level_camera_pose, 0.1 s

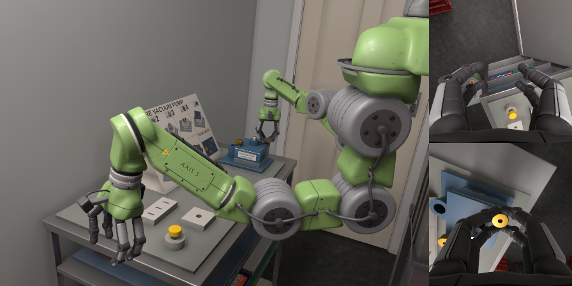R 251 525 1429, 0 100 0, 100 0 -10, 0, tips 19 -8 145, 18 8 145, -18 6 144, -18 -7 145. L -183 467 601, -21 98 -1, -72 -14 68, 59, tips 18 38 147, 18 -38 147, -18 -38 147, -18 38 147. Base. Camera 644, 2 36 93, 100 -5 0
R563631607500600500600500490000t500500500i500500500m500500500r500500500 L454617400479598499428486568059t500500500i500500500m500500500r500500500 B500500500

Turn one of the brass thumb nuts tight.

R563631607500600499599500490000t499500500i500496498m500498499r500503498 L454617400480598499428486568060
